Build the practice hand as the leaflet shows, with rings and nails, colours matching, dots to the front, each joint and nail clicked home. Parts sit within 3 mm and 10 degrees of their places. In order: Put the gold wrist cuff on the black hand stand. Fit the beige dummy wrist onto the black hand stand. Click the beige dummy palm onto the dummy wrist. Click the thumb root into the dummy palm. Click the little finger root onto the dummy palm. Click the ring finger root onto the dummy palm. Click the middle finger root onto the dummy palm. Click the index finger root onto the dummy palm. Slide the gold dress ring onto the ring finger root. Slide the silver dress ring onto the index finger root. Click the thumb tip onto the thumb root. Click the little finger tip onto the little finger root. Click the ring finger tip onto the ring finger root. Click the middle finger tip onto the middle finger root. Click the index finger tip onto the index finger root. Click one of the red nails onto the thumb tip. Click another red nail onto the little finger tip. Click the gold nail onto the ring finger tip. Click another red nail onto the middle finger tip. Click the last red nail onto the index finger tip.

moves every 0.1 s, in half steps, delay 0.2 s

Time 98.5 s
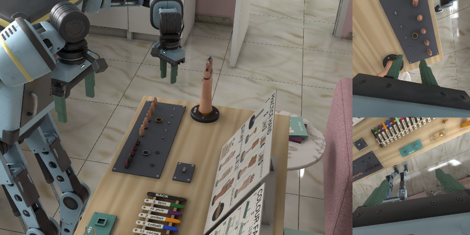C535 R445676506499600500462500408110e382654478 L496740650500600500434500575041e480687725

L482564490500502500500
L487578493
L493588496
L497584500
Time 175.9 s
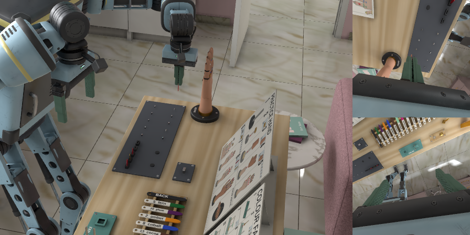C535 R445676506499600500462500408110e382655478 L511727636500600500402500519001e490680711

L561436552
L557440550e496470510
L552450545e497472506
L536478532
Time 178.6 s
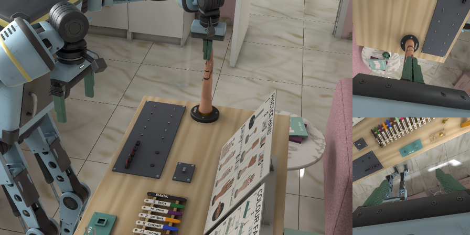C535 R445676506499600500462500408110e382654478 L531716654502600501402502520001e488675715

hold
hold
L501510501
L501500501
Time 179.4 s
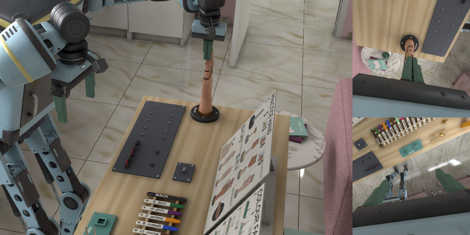C535 R445676506499600500462500408110e382655478 L532716654501600501402501520001e488675715

L500498500500500500517
hold
hold
hold
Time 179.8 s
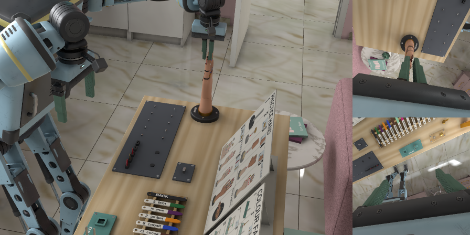C535 R445676506499600500462500408110e382654478 L532716654501600501402501520018e488675715

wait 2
L496482496
L487468487
L472488471
L457520455
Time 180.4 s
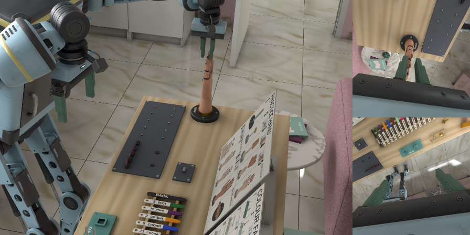C535 R445676506499600500462500408110e382654478 L530712652501600501402501520018e488674714

L449542444
L444552440e510516479
L440556438
L439556437499500501500
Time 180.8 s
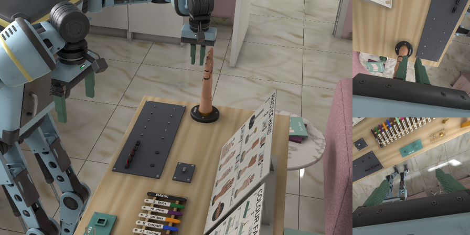C535 R445676506499600500462500408110e382655478 L520719641501600502402501520018e490677710

L440556435
L440556435
L442556437
L440556438
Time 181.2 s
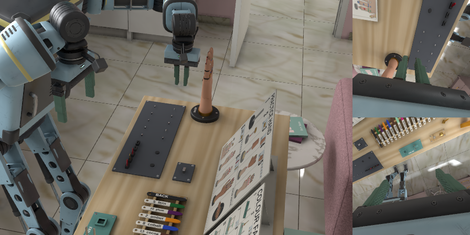C535 R445676506499600500462500408110e382655478 L506732626501600501402501520018e493683701

L437556435499500501500e509530444
L440554438e507528441
L439556437
L439556437
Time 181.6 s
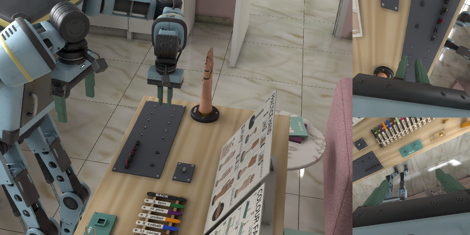C535 R445676506499600500462500408110e382654478 L493744613500600501402500520018e495690689

L440556435
L442554437
L440554438
L444552440497500500500
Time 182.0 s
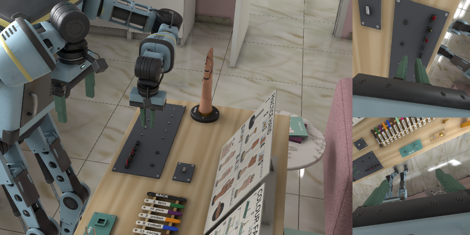C535 R445676506499600500462500408110e382654478 L480757598500600501402500520018e494699673

L454544450
L468530467
L482516484
L496504496
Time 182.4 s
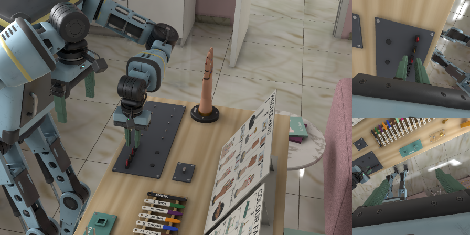C535 R445676506499600500462500408110e382654478 L470766588500600500402500520018e491706661

hold
L500500500
L500502500
L500516500
L500528500e497506497
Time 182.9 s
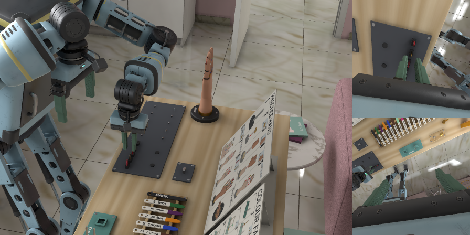C535 R445676506499600500462500408110e382654478 L469767587500600500402500520018e490707661

L500528500
L501520499
L500512500
hold
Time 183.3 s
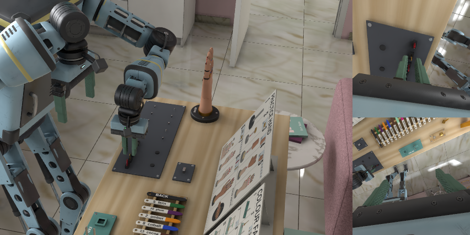C535 R445676506499600500462500408110e382655478 L469772587500600500402500520018e489709661

hold
L500500500500500500482
hold
hold
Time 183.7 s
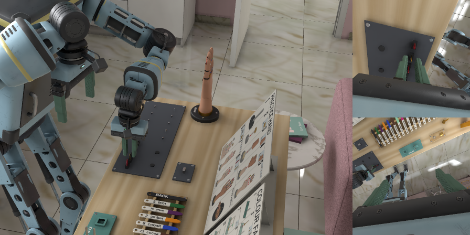C535 R445676506499600500462500408110e382654478 L469773587500600500402500520010e489709661

hold
hold
hold
L500486500
L503470503
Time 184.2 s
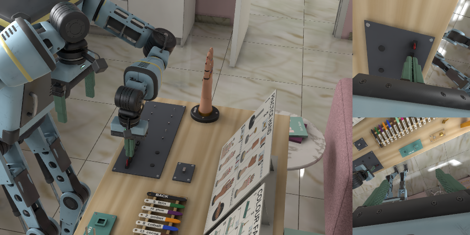C535 R445676506499600500462500408110e382654478 L469773587500600500402500520001e489709661

L517456517
L529450536
L546444553
L556442563
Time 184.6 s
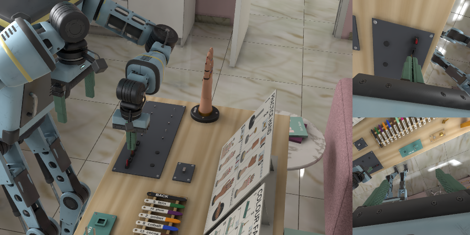C535 R445676506499600500462500408110e382654478 L472764591500600500402500520001e492704665

L558440566
L560440567
L558442566e506454572
L560442567
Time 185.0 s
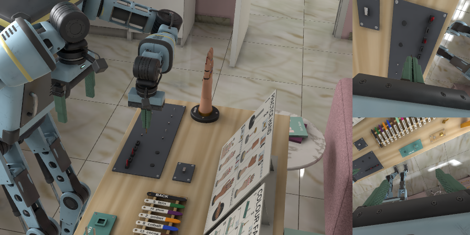C535 R445676506499600500462500408110e382654478 L485751605500600499402500520001e495696682

L560442567
L560440567
L558442566
L558442566
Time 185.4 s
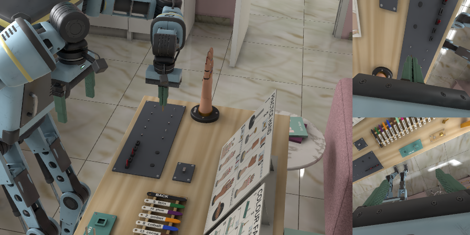C535 R445676506499600500462500408110e382655478 L498738620500600499402500520001e494687697

L560440567
L560440567
L560442567e484466541
L560442567
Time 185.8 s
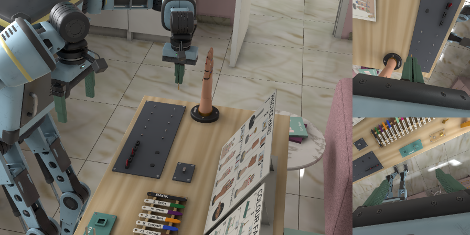C535 R445676506499600500462500408110e382655478 L511724635500600499402500520001e491680709

L560440567
L558442566
L557444562
L551452556
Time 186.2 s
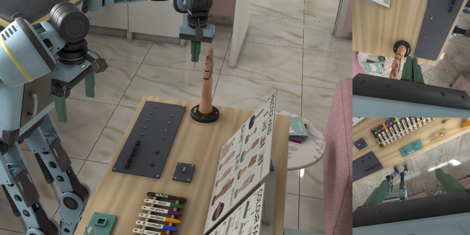C535 R445676506499600500462500408110e382655478 L524711650500600499402500520001e487674715

L536478540
L521504524
L510520510
L503526503
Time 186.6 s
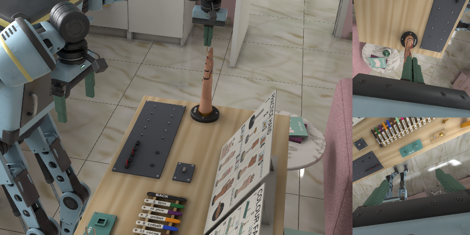C535 R445676506499600500462500408110e382655478 L532706659500600500402500520001e486672717

L499518499
hold
hold
hold
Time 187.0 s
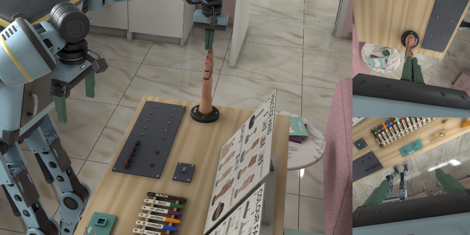C535 R445676506499600500462500408110e382655478 L532709659500600500402500520001e486674718

L501504499501500499500
L501510499
L501512499501500499500
L501512501
hold
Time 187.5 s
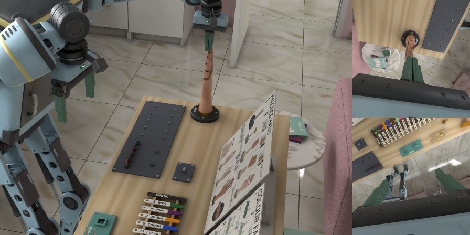C535 R445676506499600500462500408110e382655478 L533711659501600501402501520001e486674718

hold
hold
L500506500
L500514500
L500520500e499500501
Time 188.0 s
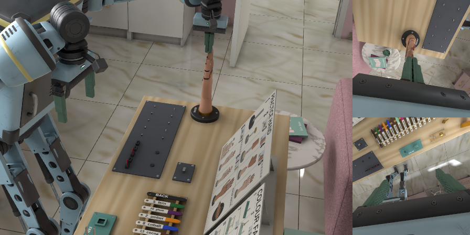C535 R445676506499600500462500408110e382655478 L533712659501600501402501520001e486675718

L500526500
hold
hold
hold
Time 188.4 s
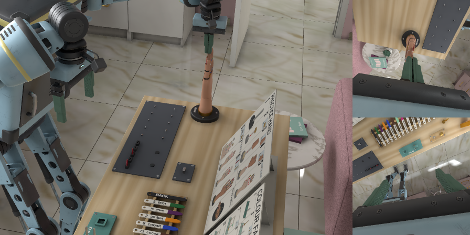C535 R445676506499600500462500408110e382654478 L532713659502600501402502520001e486674718

hold
L501510501
L503500500
L503498500
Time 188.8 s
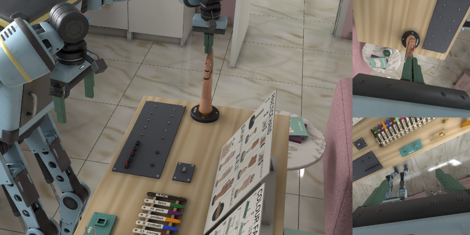C535 R445676506499600500462500408110e382655478 L532713659502600501402502520001e486674718

hold
hold
hold
L501498501500500500517
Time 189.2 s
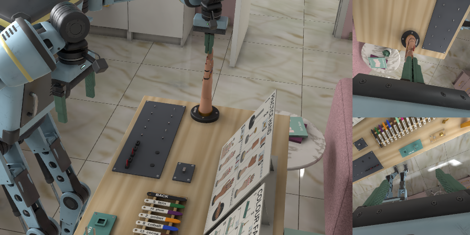C535 R445676506499600500462500408110e382654478 L533713659501600501402501520001e486674718

hold
hold
hold
hold
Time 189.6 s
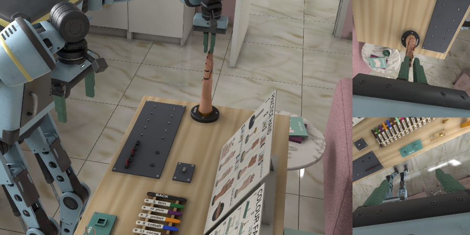C535 R445676506499600500462500408110e382654478 L533712659501600501402501520018e486674718

hold
L494482494
L487468487
L472488471
L457522455
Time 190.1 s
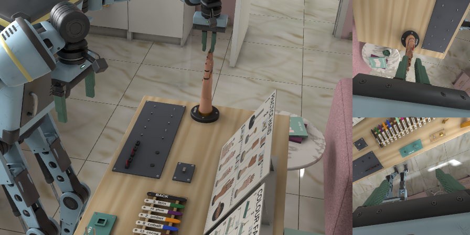C535 R445676506499600500462500408110e382654478 L532709658501600501402501520018e486673717

L447544445
L442554440
L440556438e512518478
L439558437e513518473
